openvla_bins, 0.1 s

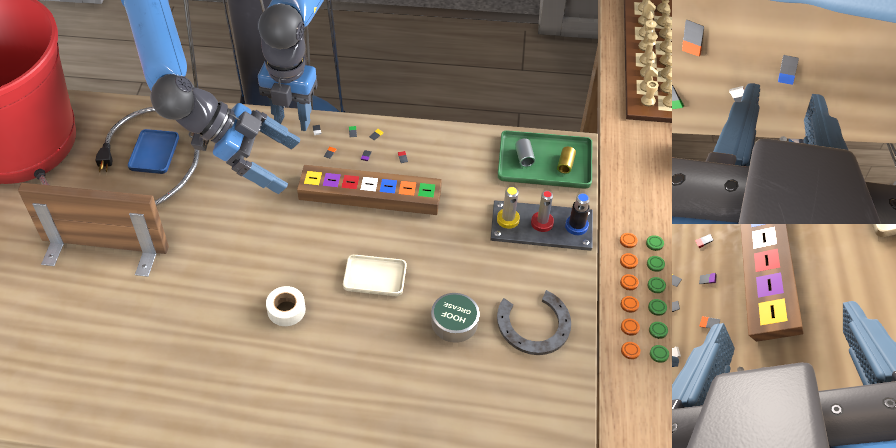R -90 -106 1690, 80 47 37, -18 78 -60, 94. L -82 -196 1810, 5 61 79, -96 -20 22, 40. Camera 1338, -5 -62 -79

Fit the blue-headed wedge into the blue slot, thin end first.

128 128 128 128 128 128 255 128 132 132 128 128 128 68
